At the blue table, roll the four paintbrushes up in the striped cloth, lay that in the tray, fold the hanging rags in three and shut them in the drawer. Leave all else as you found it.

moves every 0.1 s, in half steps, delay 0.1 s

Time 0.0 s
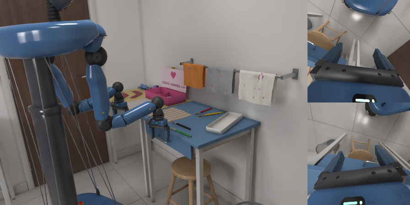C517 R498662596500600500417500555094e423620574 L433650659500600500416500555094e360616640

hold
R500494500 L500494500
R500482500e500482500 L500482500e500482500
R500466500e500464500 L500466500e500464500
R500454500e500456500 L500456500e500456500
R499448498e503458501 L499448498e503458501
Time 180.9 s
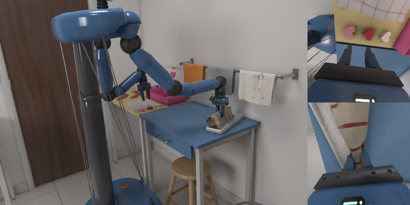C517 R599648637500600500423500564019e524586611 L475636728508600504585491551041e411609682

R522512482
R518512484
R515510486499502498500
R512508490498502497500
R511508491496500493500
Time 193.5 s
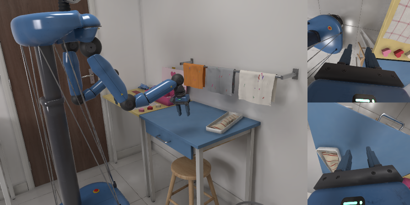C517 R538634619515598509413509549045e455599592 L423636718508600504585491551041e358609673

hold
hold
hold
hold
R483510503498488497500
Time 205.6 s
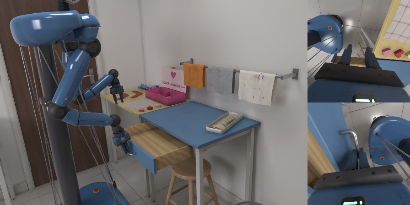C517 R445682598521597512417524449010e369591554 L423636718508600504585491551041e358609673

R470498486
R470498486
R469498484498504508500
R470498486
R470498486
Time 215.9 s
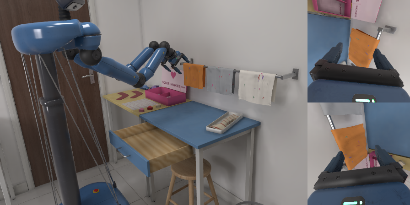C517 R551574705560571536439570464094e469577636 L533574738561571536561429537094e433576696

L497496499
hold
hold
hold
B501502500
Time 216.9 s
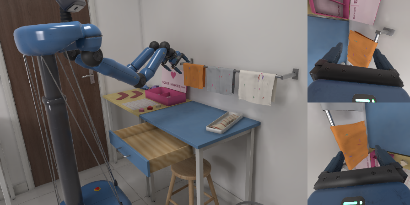C517 R552575712560571537439571464094e471578646 L535574746561570537560429536094e436577707

B518518500
B512512500
hold
hold
hold
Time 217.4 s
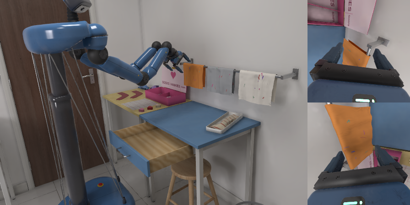C517 R555575724560571536439570463094e473578654 L538575757561571536561429537094e438577714

hold
hold
hold
hold
hold
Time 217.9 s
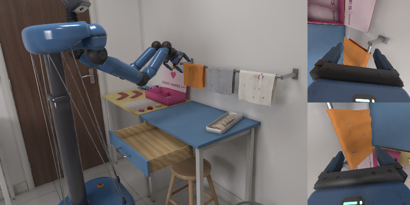C517 R555575723560571536439570464094e473578654 L538575756561571536561429537094e438577714

hold
hold
B500492500
B501478501
B502465502
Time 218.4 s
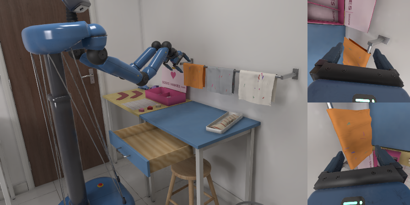C517 R555575722560571536439570464094e474578653 L538575755561571536560429536094e439577713

B502462501
B501469500
B500484500
hold
hold
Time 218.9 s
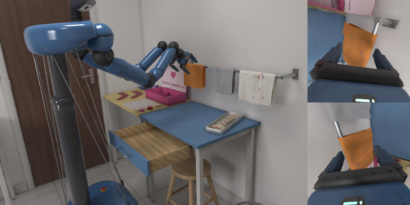C517 R566575705560571537438570464094e483578639 L549575738560571537561429536094e448577699

hold
hold
hold
hold
hold
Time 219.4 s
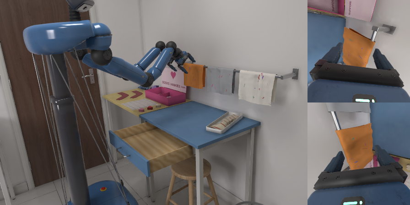C517 R564575709560571536439570463094e482578640 L547575742561571537560429537094e447577701

hold
hold
R516496514500500500488 L515496509500500500488
R540492518500500500476 L536494508500500500476
R546492516 L540492508
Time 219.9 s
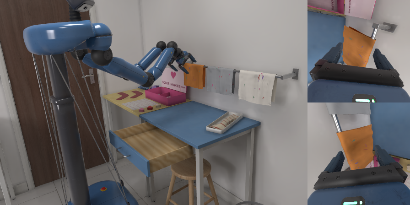C517 R566574711560571537439570463091e485574642 L549574744561571537560429537093e449573701

R538496516500500500474 L536494508500500500472
R530494517 L530494510
R522492517501500497488 L521496508500500500488
R516494511 L513496506
R513498506 L510496505
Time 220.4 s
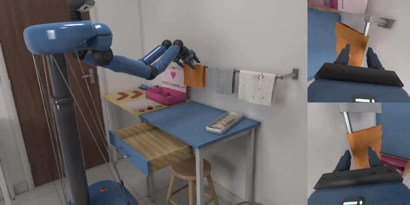C517 R576573716561571536440571463046e489565644 L558573746560571537561430537046e453564702

R508500502 L508500502
R506502501 L506500501
L503502501
R501500502 L501502502
R498500501
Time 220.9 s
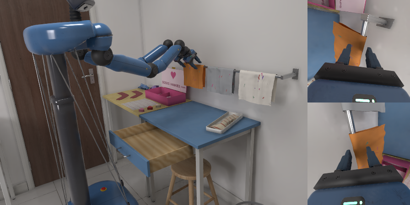C517 R578574716561571536440571463046e489564644 L559574746560571537561429537046e453562703

hold
hold
R500500500 L499500498
R500502500500498500504 L499502498501500497504
R504506500504498495500 L503506498503500493500
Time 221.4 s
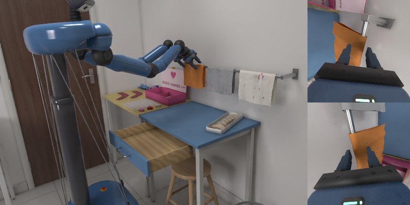C517 R578574717561571537440571463046e489564644 L559574747561570537560429537046e453563703

R508510497507500489508 L508512497505500490508
R509516499507500489500 L512514500507500489500
R511516502505500490500 L511516502508500490500
R516518506505500492500 L513516506506500491500
R518518510506500494500 L518518510503500493500
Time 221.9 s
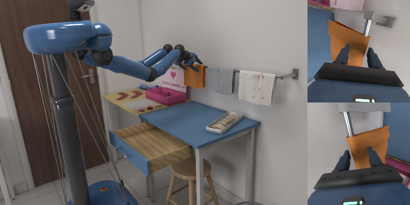C517 R580578717566563541446578467054e488570642 L562578747566563541554422532054e451568701

R523520514504500495500 L524518516503500493500
R527522516501500494500 L527520516503500493500
R527518516501500494500 L527522516502500496500
R526518514502500496500 L527518516502500496500
R522516512 L522516512
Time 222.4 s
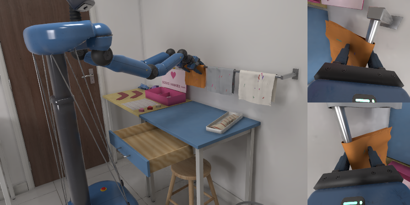C517 R587584721569559542450581469054e489566643 L569584751569558542550419530054e453564702

R518516510502500499500 L515516509
R511512507 L510512505
R504508502 L507508503
R500504500
L498500501
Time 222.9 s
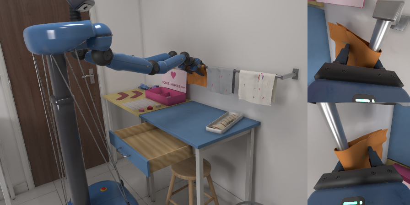C517 R591587724570558543451582470054e492559644 L573587753570558542549418530054e456556704

hold
hold
R500500500
hold
L501498497
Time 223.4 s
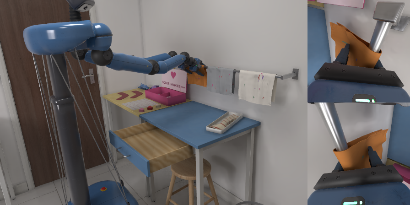C517 R591587724570558543451582470054e492559644 L573587753570558542549418530054e456556704

hold
hold
hold
hold
R497502499 L499500498
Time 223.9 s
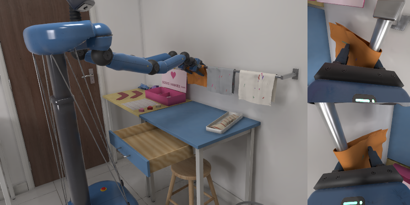C517 R591587724570558543451582470054e492559644 L573587753570558542549418530054e456556704

R496504498 L497502499
R495506496 L496502498
R495508496 L497502499
R493510497
L499502498
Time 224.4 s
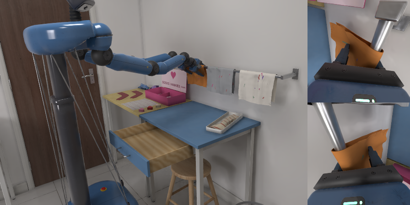C517 R591588723570558543451582470055e491561644 L573588753570558542549418530054e455557704

L498502497
R496508498 L496502498
R495506496 L496502498
R492504495 L493500497
R491502496 L492498495502500499500
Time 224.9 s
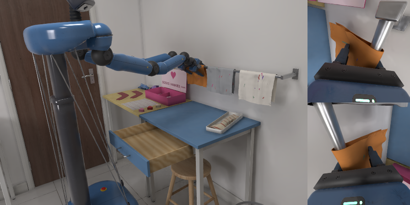C517 R590588723569558543450581470055e491561643 L572587753570558542549418530055e455558703

R490500495 L491496494
R489500493 L490494492
R486498492 L489494493
R486498492 L487494491
R486500492 L487494491
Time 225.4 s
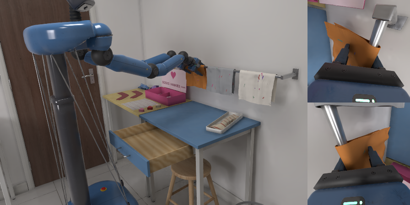C517 R588586722569558543451582470055e490566643 L570585751570557543549418530055e453563703

R485500491 L487494491
R485498491 L487494491
R483498492 L487494491
R483498492 L486492490
R485498491 L486492490
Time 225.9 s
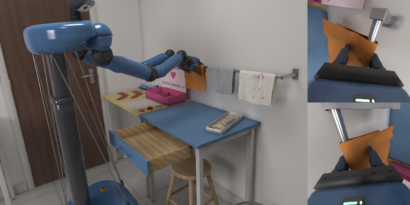C517 R585583720570557543451582470055e488570641 L567583750570557543549418530054e451568701

R485498491 L487494491
R484498494 L487494491
R484498494 L487494491
R486500492 L489494493
R489500493 L490494495
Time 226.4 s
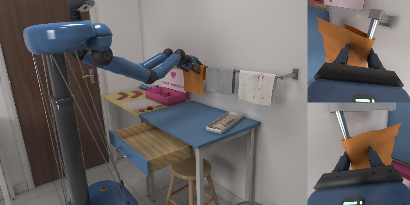C517 R582581718570557543451582470054e486574640 L564581748570557543549418530054e450572700

R490500495 L491496496
R490500495 L492496495
R488502496 L492496495
R490504495 L492496495
hold
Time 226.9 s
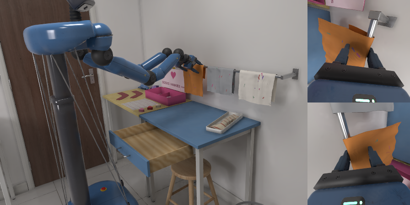C517 R580580717570557543451582470055e485575640 L562580747570557543549418530054e449574700

R494506499
hold
hold
hold
hold
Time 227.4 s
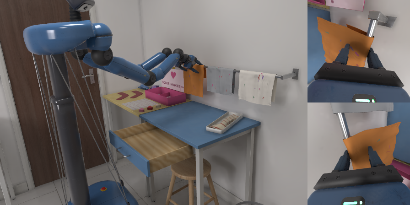C517 R580580717570557543451582470055e485576640 L562580746570557543549418530054e449574700

hold
hold
hold
hold
hold
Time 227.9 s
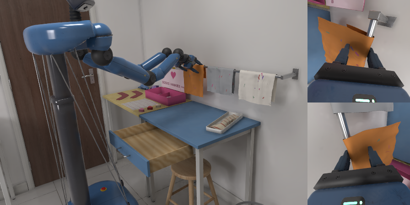C517 R580580717570557543451582470055e485576640 L562580746570557543549418530054e449574700

hold
hold
R496508498498500501497 L499502498500500500497
hold
hold
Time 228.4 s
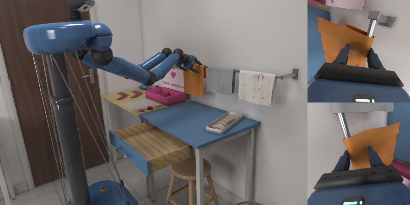C517 R580580717570557543452582470055e485576640 L562580746570557543548418529054e449574700

hold
R494508499499500503497 L497502499498500501497
hold
R494510499497500502497 L497504499499500503497
hold
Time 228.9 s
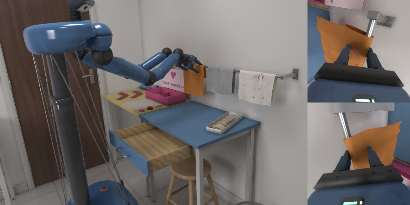C517 R580579717571556543452583471049e485576640 L562579747571556543548417530048e449574700

R493512497499500503497 L496506498498500501497
R494512499
R494512499498500504497 L496508498499500503497
hold
R493514497498500504497 L496508498499500503497
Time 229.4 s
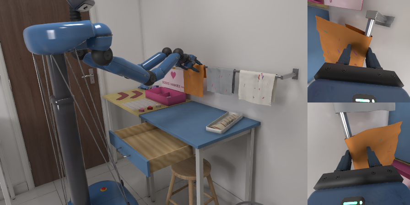C517 R580579717571556543452583471046e485575640 L562578747571556543548417529045e449573700

hold
R493514497498500504497
hold
hold
L496510498498500504497
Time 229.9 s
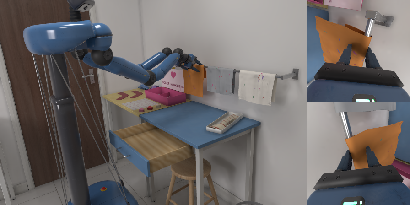C517 R581578717571556544452583471044e485575640 L562578747571556543548417529043e449573700

hold
R493514497 L496508498499500503497
R496510498 L497506499
R497508499498500504497 L499506498498500504497
R498506501 L500502500
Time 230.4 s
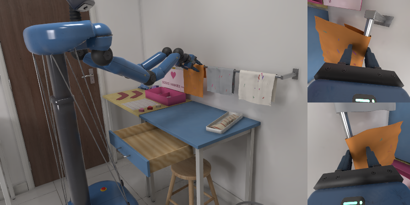C517 R581578717570556543452583471043e486575640 L563578747571556543548417529037e450572700

R501504502497500502500 L501502502499500503497
R501500502 L503498501
R501498502499500503497 L503498501498500501497
R504496502 L504494502
R504496502500500500497 L504494502500500500497
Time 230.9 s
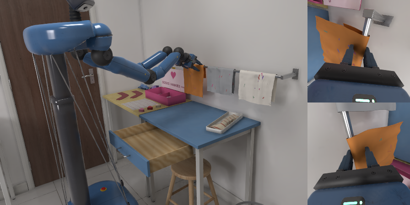C517 R581578718570557543451582470038e486573641 L563577747570557542549418530032e450571701

R503494501 L504492502
R501494502500500500497 L501494502500500500497
R501494502 L501496502
R500496500500500500497 L500498500500500500497
L500498500
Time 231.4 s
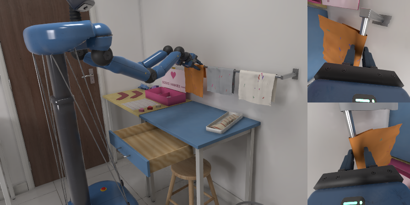C517 R582577718570557543451582470029e487572641 L564576748570557542549418530023e451569701

R500500500500500500497 L500498500500500500497
hold
R500498500500500500497 L500498500500500500497
R499498498
R496500498500500500497 L499498498
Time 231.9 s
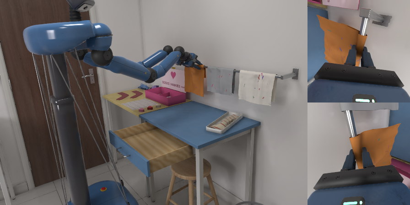C517 R582576718570557543451582470023e487571641 L564576748570558542549418530020e451569701

R496498498 L496496498
R493500497500500500497 L496496498500500500497
R492500495 L495496496
R492500495498500501497 L493494497
R491500496 L492494495
